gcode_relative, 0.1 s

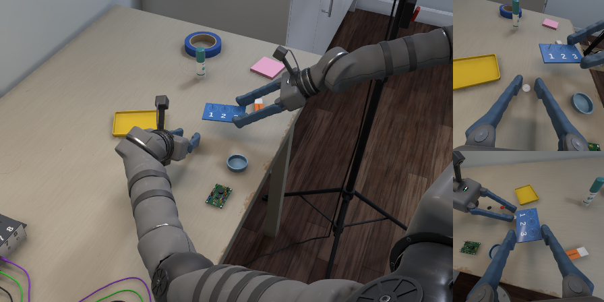R 631 -225 83, 67 47 -57, 58 -82 1, 58. L 699 -103 32, 31 -76 -57, -93 -38 0, 28. Camera 34 497 865, 48 -53 -70, -73 -68 2

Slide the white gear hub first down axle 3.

T1 G91 G1 X0.0 Y0.0 Z0.0 A0.0 B0.0 C0.0 S50.6
T2 G91 G1 X0.6 Y-0.2 Z-0.9
